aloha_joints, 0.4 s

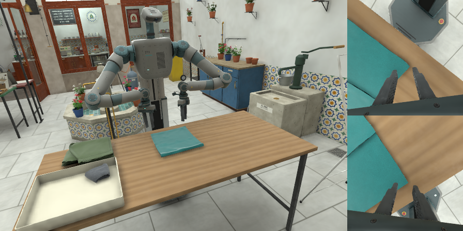R joints 45 40 -94 137 -141 91 -40, 314 -139 77, 5 5 -100, -68 -73 -7, 39. L joints 46 40 -95 137 39 -91 -35, 310 139 79, 5 -4 -100, -73 68 -7, 40. Torso joints 855. Base. Camera 1693 -371 728, -88 27 -39, 32 94 -7
[0.796, 0.693, -1.651, 2.399, 0.688, -1.590, -0.617, 0.32, 0.794, 0.695, -1.646, 2.390, -2.457, 1.582, -0.693, 0.31, 0.855, 0.000, 0.000, 0.000]

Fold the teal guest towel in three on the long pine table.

[0.787, 0.697, -1.658, 2.383, 0.678, -1.574, -0.628, 0.32, 0.784, 0.694, -1.652, 2.371, -2.468, 1.566, -0.702, 0.31, 0.855, 0.000, 0.000, 0.001]
